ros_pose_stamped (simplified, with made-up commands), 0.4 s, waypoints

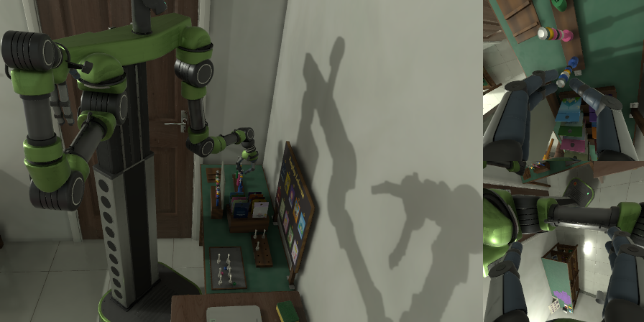R 188 -404 1703, -23 36 -90, 56 -71 -42, 126, tips 0 -75 146, 12 74 147, -12 74 147. L 140 607 889, -23 -8 -97, 92 30 -25, 17, tips 0 18 145, 12 -17 147, -12 -17 146. Base. Camera 1021 -940 2165, -42 71 -56, 83 55 9
right_pose: {position: {x: 0.1883, y: -0.4039, z: 1.7030}, orientation: {x: -0.923, y: -0.317, z: 0.049, w: 0.213}}
right_gripper: {position: 0.1261}
right_thumb: {thumb_x: 0.0000, thumb_y: -0.0748, thumb_z: 0.1456}
right_index: {index_x: 0.0115, index_y: 0.0736, index_z: 0.1467}
right_middle: {middle_x: -0.0115, middle_y: 0.0736, middle_z: 0.1467}
left_pose: {position: {x: 0.1396, y: 0.6066, z: 0.8893}, orientation: {x: -0.582, y: -0.803, z: 0.102, w: 0.072}}
left_gripper: {position: 0.0172}
left_thumb: {thumb_x: 0.0000, thumb_y: 0.0177, thumb_z: 0.1453}
left_index: {index_x: 0.0115, index_y: -0.0166, index_z: 0.1466}
left_middle: {middle_x: -0.0115, middle_y: -0.0166, middle_z: 0.1463}
base: {forward: 0.0000, left: 0.0000, turn_left: 0.000}

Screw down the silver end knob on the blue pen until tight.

right_pose: {position: {x: 0.1883, y: -0.4038, z: 1.7030}, orientation: {x: -0.923, y: -0.317, z: 0.049, w: 0.214}}
left_pose: {position: {x: 0.1383, y: 0.6096, z: 0.8901}, orientation: {x: -0.211, y: -0.970, z: 0.118, w: 0.025}}
left_gripper: {position: 0.0174}
left_thumb: {thumb_x: 0.0000, thumb_y: 0.0176, thumb_z: 0.1453}
left_index: {index_x: 0.0115, index_y: -0.0163, index_z: 0.1465}
left_middle: {middle_x: -0.0115, middle_y: -0.0164, middle_z: 0.1463}
